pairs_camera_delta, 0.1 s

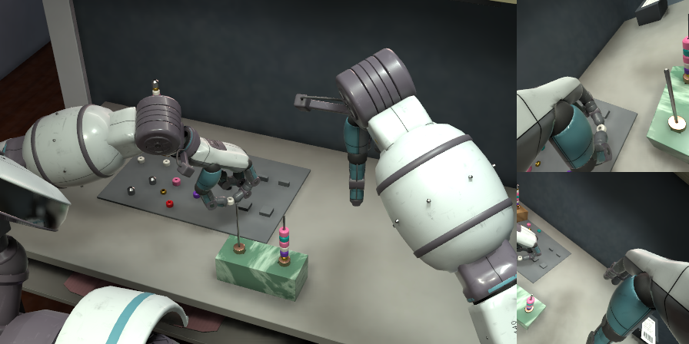R 171 -8 1250, 3 79 61, 26 -60 76, 119, tips 21 -14 152, 30 130 154, 6 130 155. L -57 61 1545, 5 78 62, -86 35 -38, 1, tips 24 -42 133, 27 -73 135, 9 -54 82. Base. Camera 1071, -3 -79 -61

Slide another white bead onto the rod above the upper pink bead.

R: position x=+0 y=+0 z=+0 rotation rx=+0.1 ry=+0.0 rz=+0.0 thumb thumb_x=+0 thumb_y=+0 thumb_z=+0 index index_x=+0 index_y=+0 index_z=+0 | L: position x=+30 y=-15 z=-43 rotation rx=+0.2 ry=-1.1 rz=-0.3 grip=-1 thumb thumb_x=+0 thumb_y=-3 thumb_z=-1 index index_x=+0 index_y=+2 index_z=-1 middle middle_x=+0 middle_y=+0 middle_z=+0 | base forward=+0 left=+0 turn_left=+0.0
